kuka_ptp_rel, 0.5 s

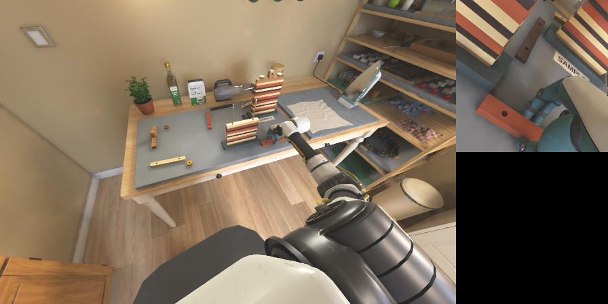R joints 11 49 80 46 -55 2, 478 -559 40, 0 0 -100, 99 -16 0, 20, tips 15 29 124, 24 64 125, 7 63 126, -10 40 66, -22 39 60. Torso joints 340. Base. Head -29 49. Camera 79 -43 666, 55 -31 -78, -48 -88 2

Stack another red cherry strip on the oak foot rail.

GRIP(1.8)
SET_thumb({thumb_x 2.0, thumb_y 19.4, thumb_z -6.6})
SET_index({index_x -0.9, index_y -7.4, index_z -2.8})
SET_middle({middle_x -0.9, middle_y -6.6, middle_z -3.9})
SET_ring({ring_x 0.0, ring_y -0.1, ring_z -4.2})
SET_little({little_x 1.5, little_y 0.0, little_z -4.8})
